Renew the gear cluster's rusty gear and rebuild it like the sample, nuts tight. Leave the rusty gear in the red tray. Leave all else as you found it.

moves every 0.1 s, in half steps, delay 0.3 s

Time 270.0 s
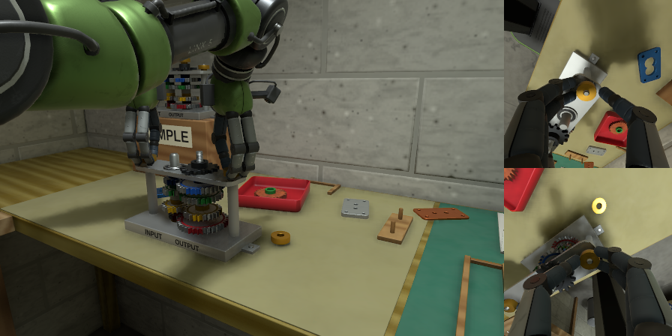C515 R492537389500600500549500413019t500482644i512517645m488519646e455494301 L451537415500600500508500600029t500523645i512476647m488477647e370494367

Lm500528488
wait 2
L498498499500504500500
L498498499500508500500
L497496497501512498500
L497496497503516500500
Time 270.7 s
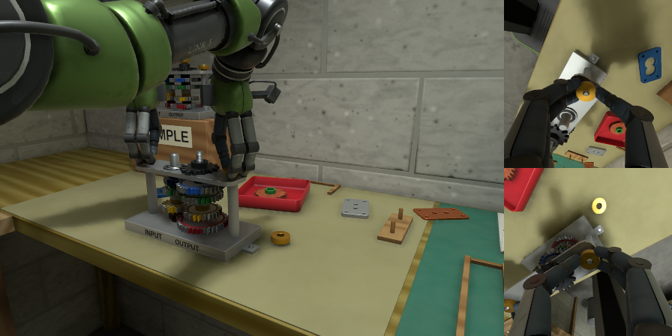C515 R492537389500600500549500413019t500482644i512517645m488519646e455494301 L451537415500600500508500600019t500518643i512482645m488481646e370494367

L497496497503520500500
L498498499500522500500
L498498499500522500500
L498498499500522500500
L498498499501522498500
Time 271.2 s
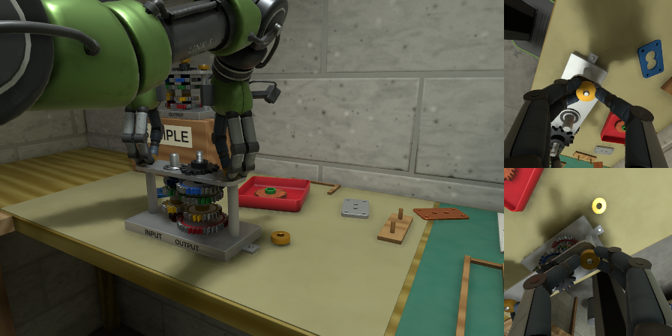C515 R492537389500600500549500413019t500482644i512517645m488519646e455494301 L451537415500600500519500598019t500518643i512482645m488482646e368494367

L496496499501520498500
L496498499501518498500
L496498499500514500500
L496498499500510500500
hold
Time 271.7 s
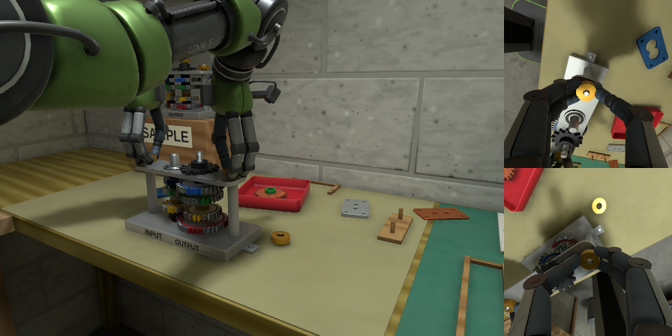C515 R492537389500600500549500413019t500482644i512517645m488519646e455494301 L451537415500600500533500594019t500518643i512482646m488482645e366495366

hold
hold
L496498499502506501500
L496498499502510501500
L496498499502514501500
L497498500500518500500
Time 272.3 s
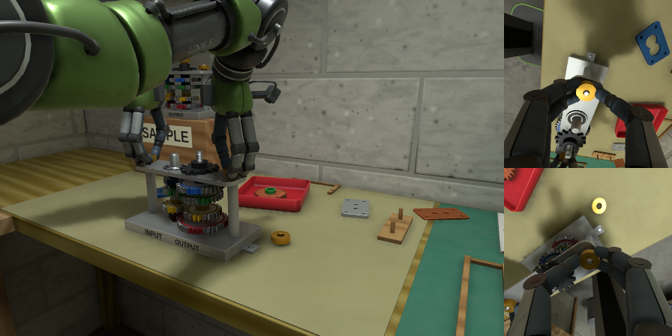C515 R492537389500600500549500413019t500482644i512517645m488519646e455494301 L451537415500600500538500593019t500518643i512482646m488482645e366495366

L497498500501522498500
L497498500501524498500
L496498499501524498500t500470484i500526488
L496498499500522500500
L496498499500518500500
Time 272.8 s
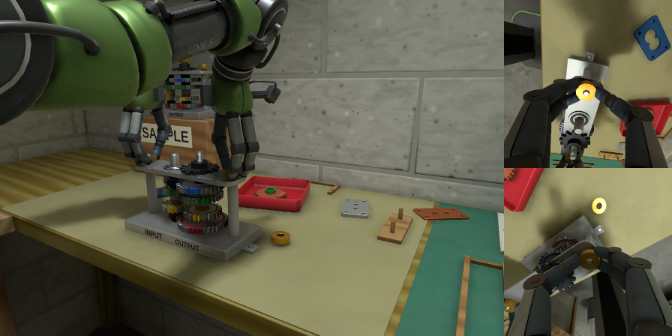C515 R492537389500600500549500413019t500482644i512517645m488519646e455494301 L451537415500600500546500589019t500518643i512482646m488482645e365495365

L496498499500514500500
L496498499500510500500
hold
hold
hold
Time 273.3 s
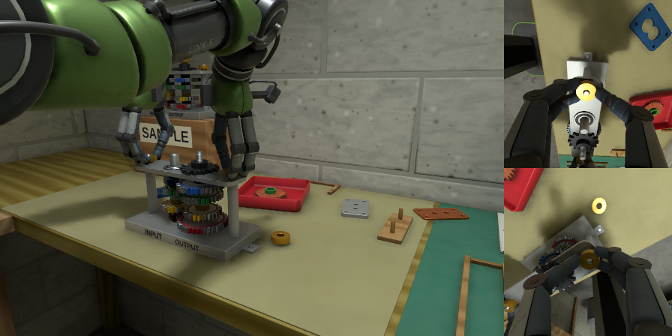C515 R492537389500600500549500413019t500482644i512517645m488519646e455494301 L451537415500600500557500582019t500518643i512481646m488483645e364495365

Rt500522490i500479490m500479492 Lt500477489i500521491m500519492
Rt500508497i500492497m500493497 Lt500492497i500507498m500507498
Rt500499500i500501500m500501500 Lt500501500i500499500m500499500
Rt500498500i500502500m500502500 Lt500502500i500498500m500498500
Rt500497500i500503500m500503500 Lt500503500i500497500m500497500
Rt500497500i500503500m500504500 Lt500503500i500496500m500497500
R498498499t500493500i500508500m500507500 Lt500507501i500494500m500493500
Rt500494501i500509501m500505501 Lt500507501m500492500
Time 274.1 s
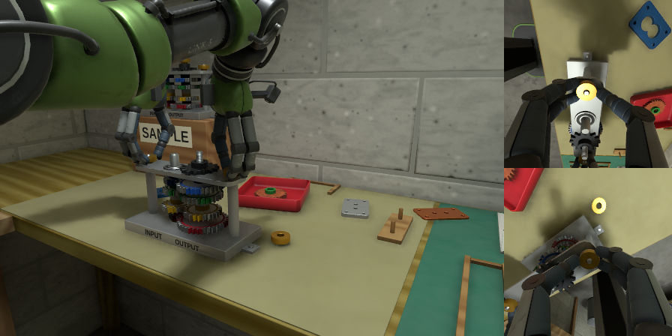C515 R492537389500600500549500413023t500480644i512519646m488520646e455494301 L451537415500600500559500581024t500520644i512479646m488480646e364494365

Rt500495501i500506501m500504501 Lt500505501m500495500
Lt500502501i500498500
R498494499t500496501i500502500m500503500 L498496499t500497501i500503501m500504501
R498478499m500503500 L498478499t500489501i500511501m500511501
R506462500t500497500 L504458495t500489500i500511500m500511500
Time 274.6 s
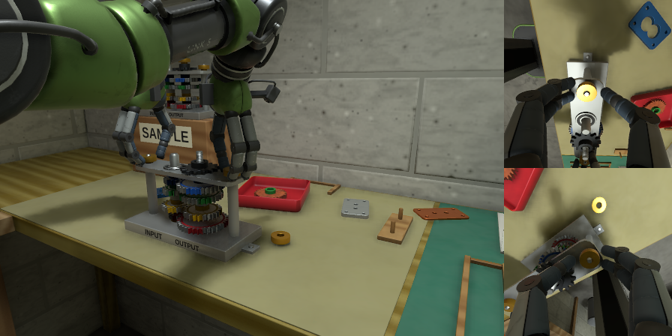C515 R492537389500600500548500413038t500473645i512528647m488527647e455494301 L451537415500600500559500581038t500528644i512473646m488472646e363494365

R533480502500504500500i500501500 L524452481t500496499i500504499m500504499
R561512506500510500500 L550458467t500484494i500513496m500513496
R584550510500512500500 L569472455t500496499i500504499m500504499
R591572511500512500500 L578488451t500487495i500511497m500511497
R577590506500510500500 L558506461t500505503i500497502m500497502
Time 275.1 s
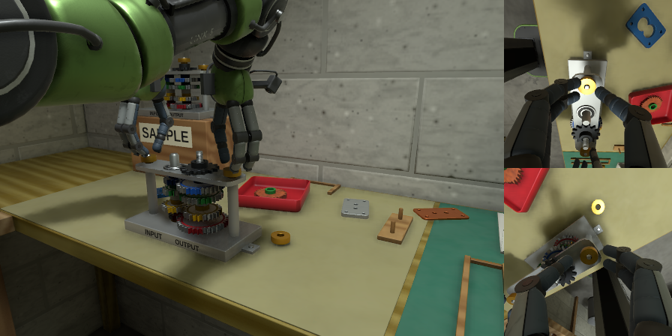C515 R493533389500600500548500412044t500469645i512530647m488530647e456494302 L452532414500600500559500580020t500519645i512482647m488482647e365495365

R555598504501508498500 L535520475
R531588501 L511526488
R513570501 L500528494
R503546500 L496528499
R498528499 L497526500t500501500
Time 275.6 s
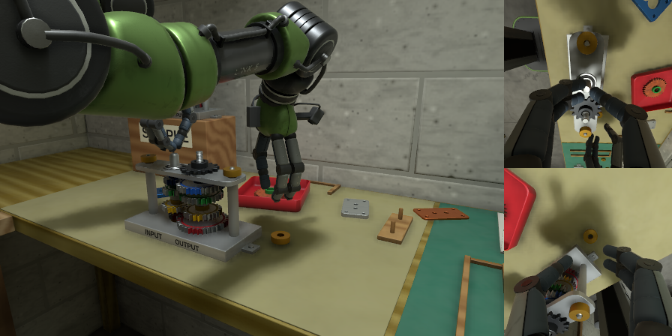C515 R510548391499600500541500409045t500468645i512530647m488530647e461494309 L465530406499600500559500581009t500513644i512487646m488487646e374494368

R498518499 L500520500
R498514499 L498516499
L498512499
R498504499 L498516499
hold
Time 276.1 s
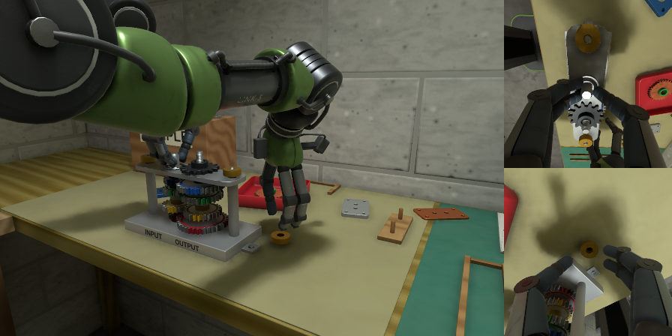C515 R512558391500600500540500408045t500468645i512530647m488530647e462494310 L466536406500600500559500581015t500516645i512485647m488485647e373494368

Li500499501
Lt500499500
hold
Lt500496499i500501500m500501500
Lt500493497i500504499m500504499
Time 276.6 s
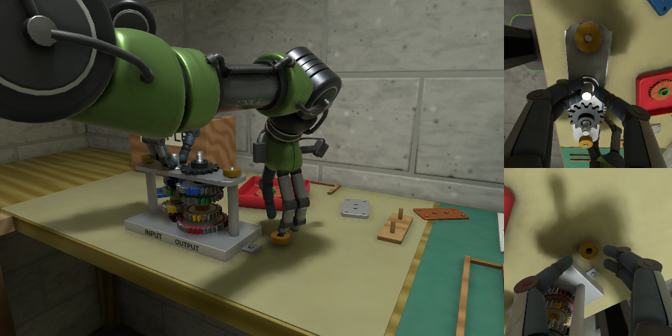C515 R512560391500600500540500408045t500468645i512530647m488530647e462494310 L466536406500600500559500580015t500517645i512485646m488485646e374494368

Lt500492497i500505499m500505499
R500502500 L496510499
R498516499 L495492496t500500499i500497501m500496501
R497530497i500499500m500499500 L494472498t500514501i500485502m500484502
R497538497t500504499i500497499m500497499 L490448499t500522501i500476502m500475502
R495536496t500503500i500496500m500496500 L479430503t500521501i500479501
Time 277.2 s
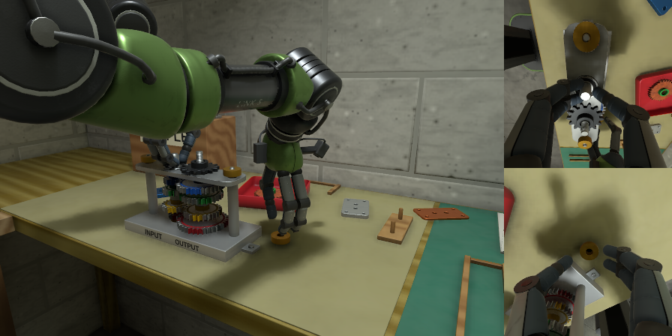C515 R512561391500600500540500408045t500468645i512530647m488530647e463494310 L466536406500600500559500581012t500516645i512487645m488488645e374494368

R497524497t500511500i500489500m500489500 L448436508
R497512497t500511500i500489500m500489500 L417446515500498500500m500494500
R498504499498500499500t500507499i500495499m500495499 L394456521
Rt500519493i500485495m500486495 L385460524
Rt500530484i500476490m500476490 L383460524500498500500
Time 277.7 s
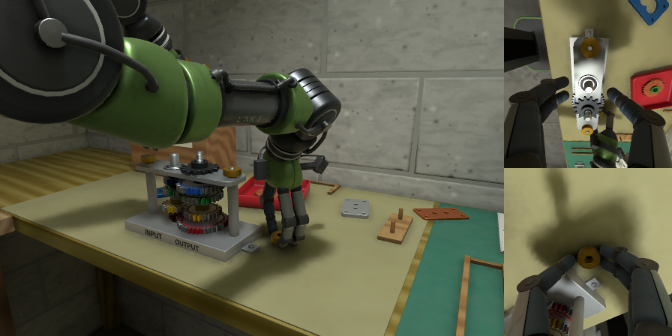C515 R512567391500600500540500408028t500477645i512522647m488522647e463494311 L459525407500600500559500581058t500538646i512463647m488463647e370494367

Rt500533482i500472488m500473488 L385460524
Rt500532482i500471487m500471487 L387462523502496501500
Rt500531484 L394464521
Rt500530484 L410470517
L431476511
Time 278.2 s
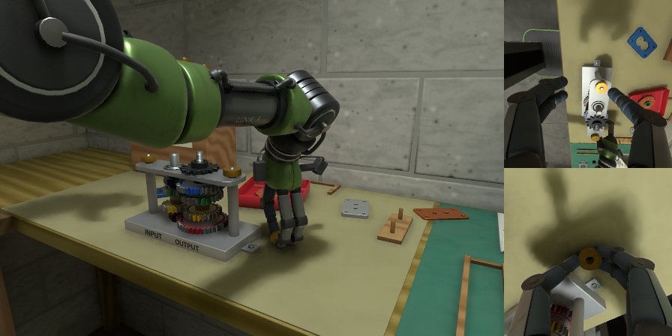C515 R512567391500600500540499408023t500481643i512521646m488521646e463494311 L437517412501600500558500581059t500539646i512462647m488462647e357494361

L459486507
L479494503
hold
hold
R498498499
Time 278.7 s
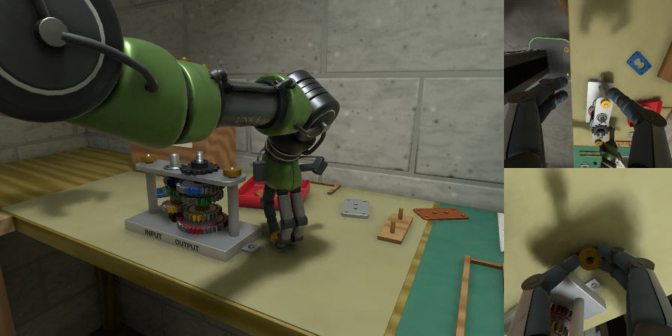C515 R512567391500600500540499408023t500481643i512521646m488521646e463494311 L422512416500600500557500582059t500539646i512462647m488462647e349492353

L500498497
R498490499
R498478499
R498456499500496500500
R498434499500492500500
R494410500500488500500
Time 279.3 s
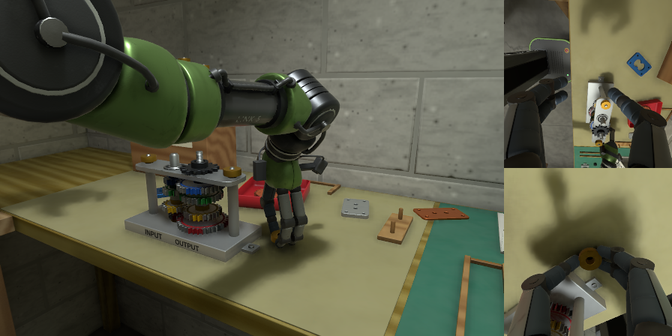C515 R512566391500600500540500408023t500481643i512521646m488521646e463494311 L421512416500600500557500582059t500539646i512462647m488462647e349492353

R489392501500484500500
R479382503500480500500
R468378503500476500500
R451386507500470500500
R431398511499464502500
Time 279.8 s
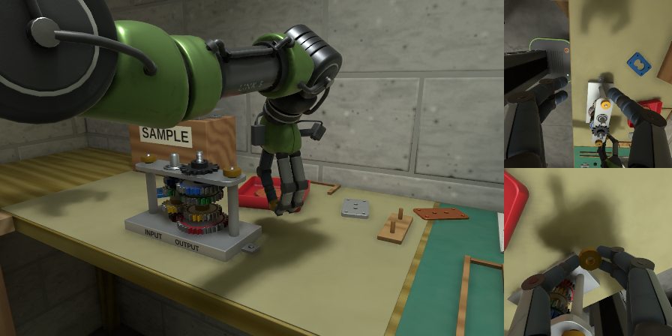C515 R511550391500600500547500412023t500481643i512521646m488521646e462494310 L421512416500600500557500582059t500539646i512462647m488462647e349492353

R412418516499460502500
R396438518499458502500
R389458520499458502500
R389470520499458502500
R405484517500464503500
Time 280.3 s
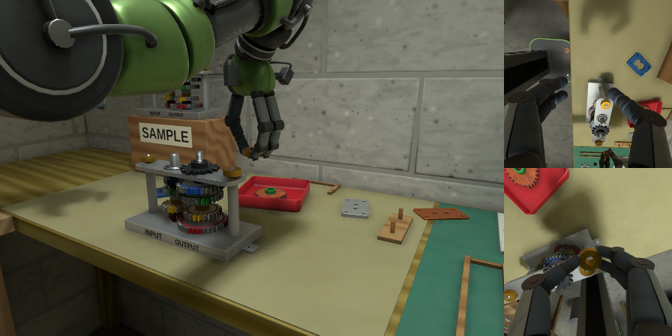C515 R496527394501600500569499428023t500481643i512521646m488521646e462494312 L421512416500600500557500582059t500539646i512462647m488462647e349492353

R431500511502474501500
R461512505502486501500t500530485i500470486m500470487
R482518500
R493516499
hold
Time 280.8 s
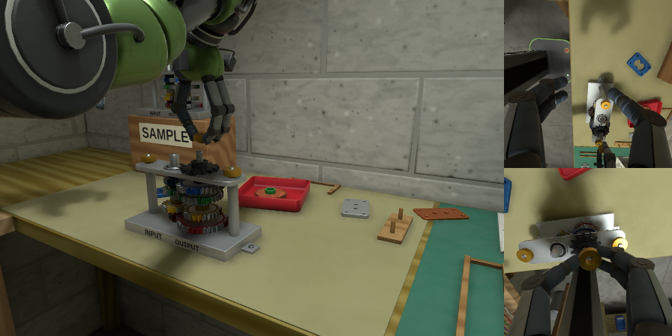C515 R479525398501600500584499445023t500481643i512521646m488521646e461494312 L421512416500600500557500582059t500539646i512462647m488462647e349492353

hold
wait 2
R500500497497500497500
R498500499495498490500
R500500500492498488500
R500500500
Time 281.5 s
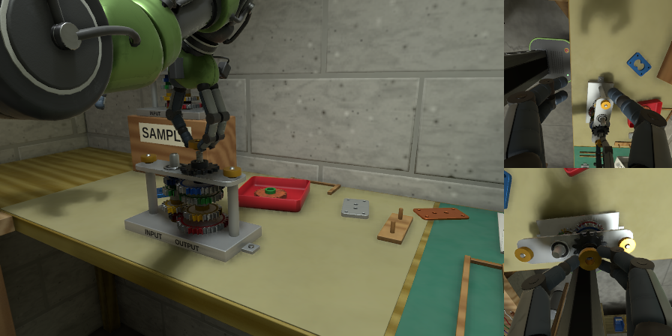C515 R477527398500600500584500446023t500481643i512521646m488521646e461494311 L421512416500600500557500582059t500539646i512462647m488462647e349492353

R498504499
R498506499
R500510497
R500510497
R500512497
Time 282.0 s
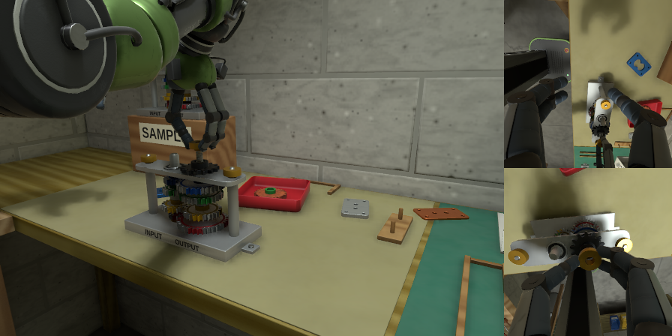C515 R477528398506600496585493447023t500481643i512521646m488521646e461494313 L421512416500600500557500582059t500539646i512462647m488462647e349492353

R498512499
R498510499
hold
hold
hold
